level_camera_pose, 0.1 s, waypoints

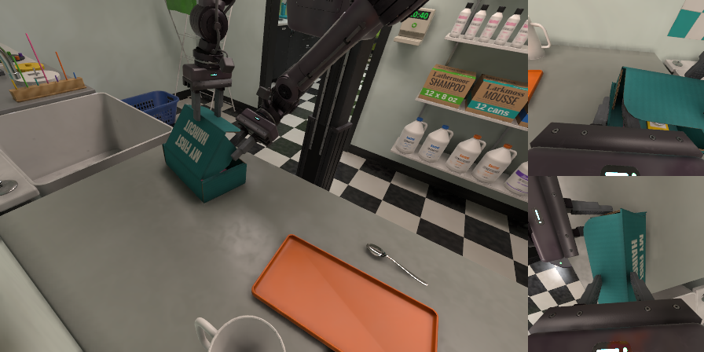R -124 292 619, -5 100 -4, -75 -7 -66, 52. L -50 358 544, -63 50 -60, -71 -6 70, 22. Base. Camera 475, 6 62 78, 100 -9 0
R469573405495600496425493434052 L487589386437550440429494570022 B500500500

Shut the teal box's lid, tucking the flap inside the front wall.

R469573405494600495425493434052 L488589386437550441429494570022 B500499500
